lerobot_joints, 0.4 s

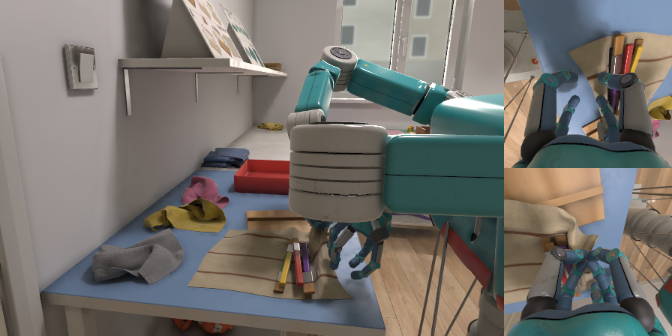R joints 115 38 -103 106 121 -64 -58, 373 -62 67, -19 1 -98, -69 70 14, 1, tips 0 -9 120, 6 0 118, 0 4 117, -7 0 119. L joints 93 31 -82 133 -114 94 167, 332 55 43, 37 0 -93, 66 70 26, 42, tips 0 28 123, 28 0 123, 0 -28 123, -28 0 123. Torso joints 297. Base. Camera 398 663 371, 17 -95 -24, -98 -18 0
{"right_j1.pos": 114.9, "right_j2.pos": 37.9, "right_j3.pos": -102.8, "right_j4.pos": 105.7, "right_j5.pos": 120.6, "right_j6.pos": -64.4, "right_j7.pos": -58.2, "right_grip.pos": 0, "right_thumb_x.pos": 0.0, "right_thumb_y.pos": -9.5, "right_thumb_z.pos": 119.8, "right_index_x.pos": 6.2, "right_index_y.pos": 0.0, "right_index_z.pos": 118.3, "right_middle_x.pos": 0.0, "right_middle_y.pos": 4.5, "right_middle_z.pos": 117.5, "right_ring_x.pos": -7.1, "right_ring_y.pos": 0.0, "right_ring_z.pos": 119.1, "left_j1.pos": 93.3, "left_j2.pos": 30.9, "left_j3.pos": -82.3, "left_j4.pos": 133.1, "left_j5.pos": -114.4, "left_j6.pos": 93.6, "left_j7.pos": 166.6, "left_grip.pos": 33, "left_thumb_x.pos": 0.0, "left_thumb_y.pos": 27.6, "left_thumb_z.pos": 123.2, "left_index_x.pos": 27.7, "left_index_y.pos": 0.0, "left_index_z.pos": 122.9, "left_middle_x.pos": 0.0, "left_middle_y.pos": -27.8, "left_middle_z.pos": 122.9, "left_ring_x.pos": -27.7, "left_ring_y.pos": 0.0, "left_ring_z.pos": 123.1, "t1.pos": 297.2, "forward.pos": 0.0, "left.pos": 0.0, "turn_left.pos": 0.0}

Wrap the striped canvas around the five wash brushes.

{"right_j1.pos": 113.4, "right_j2.pos": 36.7, "right_j3.pos": -101.7, "right_j4.pos": 100.5, "right_j5.pos": 123.3, "right_j6.pos": -68.1, "right_j7.pos": -62.0, "right_grip.pos": 0, "right_thumb_x.pos": 0.0, "right_thumb_y.pos": 5.2, "right_thumb_z.pos": 110.4, "right_index_x.pos": -12.7, "right_index_y.pos": 0.0, "right_index_z.pos": 105.0, "right_middle_x.pos": 0.0, "right_middle_y.pos": -12.3, "right_middle_z.pos": 105.2, "right_ring_x.pos": 13.7, "right_ring_y.pos": 0.0, "right_ring_z.pos": 103.7, "left_j1.pos": 94.3, "left_j2.pos": 32.6, "left_j3.pos": -79.1, "left_j4.pos": 134.6, "left_j5.pos": -109.4, "left_j6.pos": 94.2, "left_j7.pos": 166.1, "left_grip.pos": 35, "left_thumb_x.pos": 0.0, "left_thumb_y.pos": 28.6, "left_thumb_z.pos": 123.2, "left_index_x.pos": 28.8, "left_index_y.pos": 0.0, "left_index_z.pos": 122.9, "left_middle_x.pos": 0.0, "left_middle_y.pos": -28.1, "left_middle_z.pos": 122.9, "left_ring_x.pos": -27.6, "left_ring_y.pos": 0.0, "left_ring_z.pos": 123.0, "t1.pos": 297.2, "forward.pos": -0.2, "left.pos": 0.0, "turn_left.pos": 0.0}
